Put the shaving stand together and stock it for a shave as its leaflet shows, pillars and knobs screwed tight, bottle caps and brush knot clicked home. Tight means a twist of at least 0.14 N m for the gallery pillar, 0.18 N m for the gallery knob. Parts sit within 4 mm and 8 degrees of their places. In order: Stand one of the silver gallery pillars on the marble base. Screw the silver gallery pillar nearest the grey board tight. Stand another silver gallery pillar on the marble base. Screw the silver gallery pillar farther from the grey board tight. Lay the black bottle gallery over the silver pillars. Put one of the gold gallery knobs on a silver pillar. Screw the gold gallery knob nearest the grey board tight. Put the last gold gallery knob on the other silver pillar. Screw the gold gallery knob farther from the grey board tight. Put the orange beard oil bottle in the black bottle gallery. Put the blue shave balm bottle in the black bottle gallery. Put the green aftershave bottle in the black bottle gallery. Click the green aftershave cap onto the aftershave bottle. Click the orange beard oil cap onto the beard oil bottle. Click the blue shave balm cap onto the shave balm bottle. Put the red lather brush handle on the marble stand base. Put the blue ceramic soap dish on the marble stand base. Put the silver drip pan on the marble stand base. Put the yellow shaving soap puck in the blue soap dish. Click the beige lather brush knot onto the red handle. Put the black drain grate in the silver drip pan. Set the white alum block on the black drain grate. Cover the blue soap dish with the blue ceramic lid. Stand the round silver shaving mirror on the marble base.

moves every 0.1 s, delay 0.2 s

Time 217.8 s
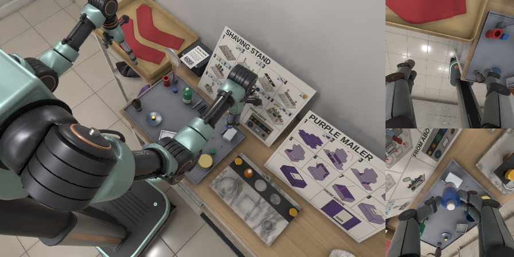C565 R538717359500600500493500400026t500478644i512522647m488521646e487663297 L427711432500600500580500440126t500575645i512426647m488426647e379667369

R527489444500506501500
R528491442499506500500
R528493443499506500500
R527496443499506500500
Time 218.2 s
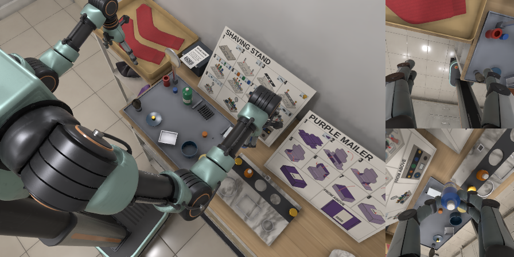C565 R551712335500600499484499401026t500478644i512522647m488521646e498660275 L427711432500600500580500440126t500575645i512426647m488426647e379667370

R527499443500505500500
R527501443500505500500
R528503443500505500500
R525505447499504500500
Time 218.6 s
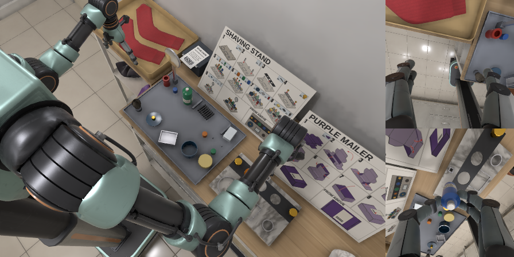C565 R563712311500600499476499403026t500478644i512522647m488521646e507649254 L427711432500600500580500440126t500575645i512426647m488426647e379667370

R519508458
R513509470500501500500
R506505485
hold
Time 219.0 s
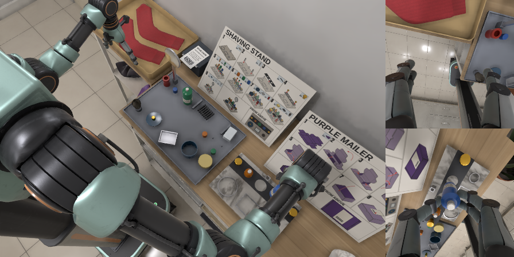C565 R572715293499600499472498404026t500478644i512522647m488521646e511641245 L427711432500600500580500440126t500575645i512426647m488426647e379667370

hold
hold
hold
hold
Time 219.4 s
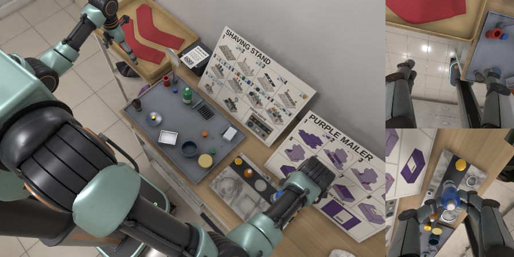C565 R573716292499600499472498404026t500478644i512522647m488521646e511641245 L427711432500600500580500440126t500575645i512426647m488426647e379667370

R497498500
hold
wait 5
R500503501
R501507502500501499500
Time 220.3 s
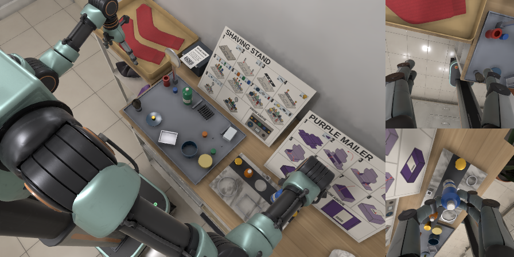C565 R572716292499600499472498404026t500478644i512522647m488521646e511641244 L427711432500600500580500440126t500575645i512426647m488426647e379667370

R500508502
R499506500
R499505500
R499504500t500524490i500478491
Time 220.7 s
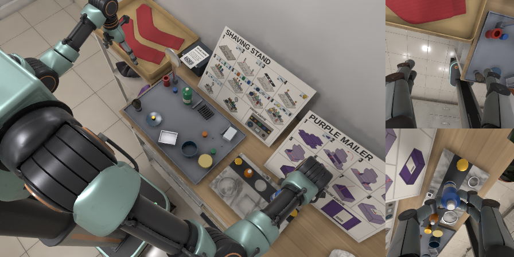C565 R573720292500600499471498404026t500478644i512522647m488521646e510643247 L427711432500600500580500440126t500575645i512426647m488426647e379667370

R499504500
R498505499
hold
hold
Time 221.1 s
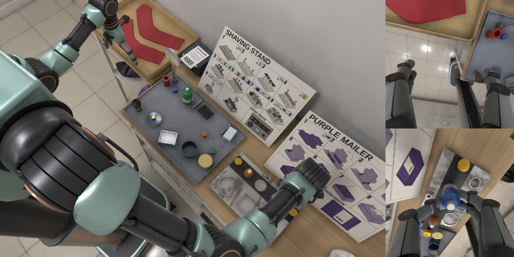C565 R573722292500600499471499404026t500478645i512521646m488521646e509645248 L427711432500600500580500440126t500575645i512426647m488426647e379667370

hold
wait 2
R499502500
R499506500
R498509500
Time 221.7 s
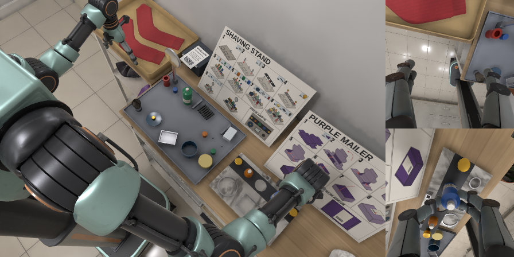C565 R573723292500600499471499404026t500478645i512521646m488521646e509645249 L427711432500600500580500440126t500575645i512426647m488426647e379667370

R498510500
R498512500
R499512500
R499513500
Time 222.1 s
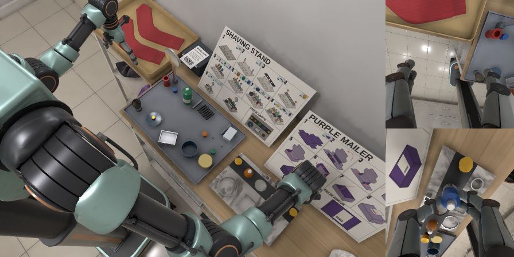C565 R573728292500600499471499404026t500478645i512521646m488521646e508647252 L427711432500600500580500440126t500575645i512426647m488426647e379667370

R499511500
R499509500
R498507500
R498504500
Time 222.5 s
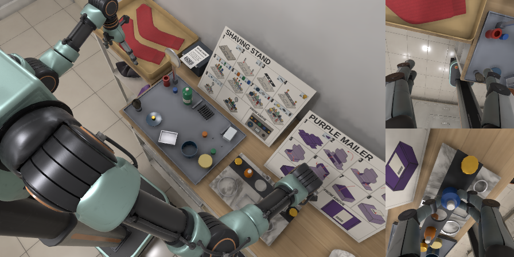C565 R573733292500600499471499404026t500478645i512521646m488521646e507649255 L427711432500600500580500440126t500575645i512426647m488426647e379667370

hold
hold
hold
Rt500518493i500483494m500484494
